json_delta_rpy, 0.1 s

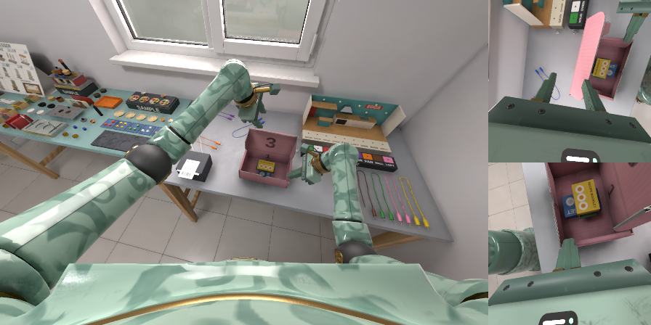R 455 -192 79, 15 54 -83, 97 -25 1, 0. L 585 -60 266, 32 -42 -85, -87 22 -43, 50. Base. Head 0 54. Camera 110 1 653, 58 0 -81, 0 -100 0

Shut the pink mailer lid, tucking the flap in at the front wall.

{"left": {"position": {"x": 8.3, "y": -2.2, "z": -3.5}, "rotation": {"roll": 0.6, "pitch": 2.8, "yaw": -0.1}}}
